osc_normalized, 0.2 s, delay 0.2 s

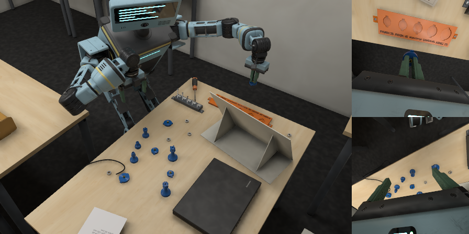R 372 -215 959, 0 0 -100, -2 100 0, 110. L 626 365 926, 0 0 -100, -98 -22 0, 9. Base. Camera 1389 -776 1898, -56 46 -69, 62 78 0

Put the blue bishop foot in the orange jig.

[0.000, 0.000, 0.000, 0.000, 0.000, 0.000, -1.00, 0.013, -0.164, -0.244, 0.003, -0.002, -0.067, 0.99, 0.000, 0.000, 0.000]
